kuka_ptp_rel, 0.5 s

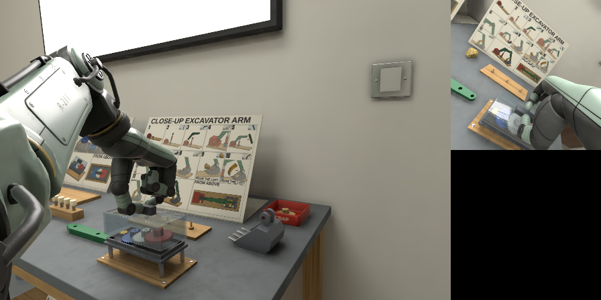R joints -54 -5 117 -28 -86 44, 398 299 99, 1 -2 -100, 100 10 1, 2, tips 22 40 128, 24 68 131, 8 54 76, -13 52 67. Torso joints 730. Base. Camera 117 -130 280, 76 64 -14, 64 -77 -3

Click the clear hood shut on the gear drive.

PTP_REL {A1 1.59, A2 0.77, A3 -1.07, A4 2.80, A5 -0.64, A6 -1.00}
GRIP(0.0)
